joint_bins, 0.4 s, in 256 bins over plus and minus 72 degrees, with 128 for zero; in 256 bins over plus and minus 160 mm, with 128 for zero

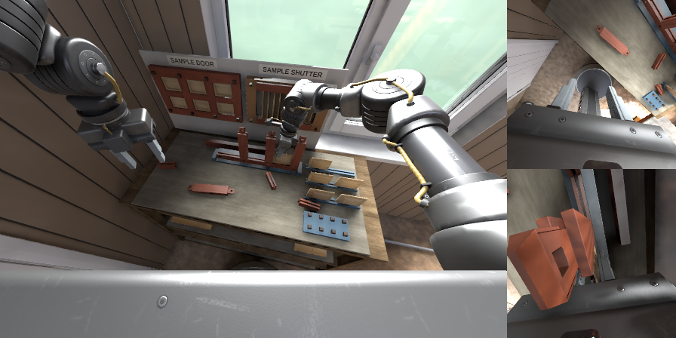R joints 91 9 -118 62 -58 17 -110, 634 -118 128, 2 14 -99, 98 -21 -2, 22. L joints 136 41 -113 137 -70 29 21, 379 260 389, 0 0 -100, 29 -96 0, 56. Torso joints 762. Base. Head 0 54. Camera 123 0 708, 58 0 -81, 0 -100 0

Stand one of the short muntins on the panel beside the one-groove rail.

135 139 138 164 121 115 148 69 128 128 128 128 128 128 128 131 128 128 128 128 128 128
